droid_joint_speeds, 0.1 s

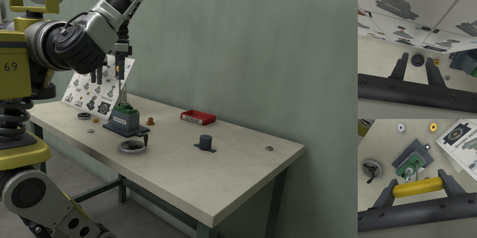R joints 136 -1 -122 96 -40 63 100, 360 46 220, 0 0 -100, 48 88 0, 83. L joints 105 63 -102 116 97 -88 53, 390 260 159, 0 0 -100, 0 -100 0, 38. Torso joints 364. Base. Camera -297 -838 388, 72 62 -30, 66 -74 6

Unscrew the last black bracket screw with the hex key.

[-0.35, 0.19, 0.36, -0.01, -0.45, 0.29, -1.75, 0.34, 0.00, 0.00, 0.00, 0.00, 0.00, 0.00, 0.00, 0.66, 0.000, 0.000, 0.000, 0.00]
